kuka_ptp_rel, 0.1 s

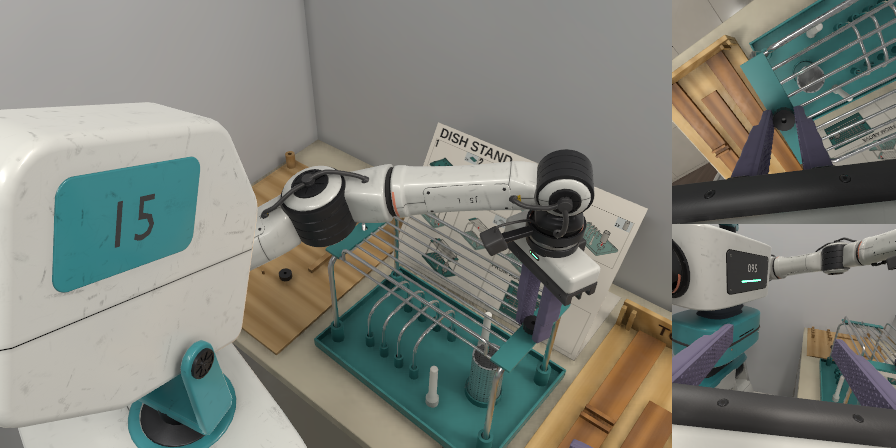R joints 28 54 -3 92 -31 106 -63, 340 -246 326, -34 94 -7, 94 34 -2, 128. L joints 103 -9 -86 39 -83 101 -141, 551 -39 251, 0 0 -100, 18 98 0, 27. Torso joints 373. Base. Camera 29 -368 990, 39 62 -68, 81 -58 -7

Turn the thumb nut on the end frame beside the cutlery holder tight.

R: PTP_REL {A1 -0.08, A2 0.04, A3 0.07, A4 0.10, A5 0.04, A6 -0.03, A7 0.00}
L: PTP_REL {A1 0.01, A2 0.17, A3 0.04, A4 0.33, A5 0.03, A6 -0.04, A7 -0.12}
L: GRIP(42.0)
